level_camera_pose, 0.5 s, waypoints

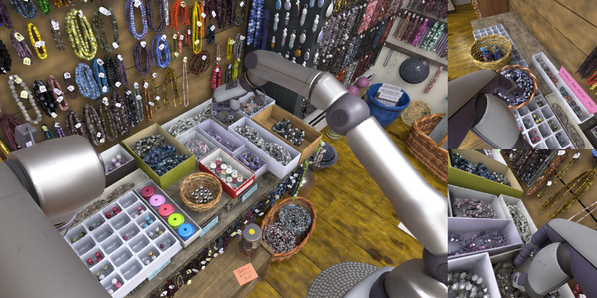R 31 685 801, -4 100 6, -100 -4 8, 0, tips 17 38 136, 24 64 138, 5 36 98, -11 31 88. L -265 469 261, -4 83 55, 75 -34 57, 106, tips 17 12 136, 28 -115 137, 5 -116 138, -18 -116 134. Camera 725, 4 72 69, 100 -5 0
R508671450496600506400496508000t500500500i500500500m500500500r500500500 L434617315496583555575466557106t500500500i500500500m500500500r500500500

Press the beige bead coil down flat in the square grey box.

R508671451496600506400496508004t498494502i500503501m500500501
